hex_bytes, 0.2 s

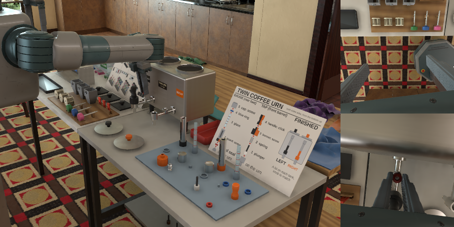R -122 635 1694, 13 99 10, 60 0 -80, 20. L -650 359 1811, 0 100 0, 71 0 -71, 128. Base. Camera 790, 0 41 91, 100 -1 0

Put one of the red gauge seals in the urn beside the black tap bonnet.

7E47FB84480A7D7801FFF800800800800800800000800800800
